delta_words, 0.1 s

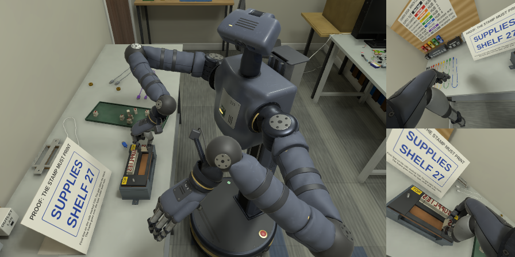R -202 739 706, 0 100 0, -100 0 2, 7, tips 15 31 124, 16 61 126, 7 45 63, -10 43 56, -22 42 51. L -42 576 314, 0 100 0, 91 0 41, 96, tips 15 12 123, 21 -106 124, 4 -106 125, -12 -107 122, -28 -104 102. Base. Camera 1690, 0 67 74, 100 0 0

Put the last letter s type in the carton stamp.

R down 9 cw 1 close 7t501514496i502486495m500500500r500500500l500500500 L right 0 B500500500
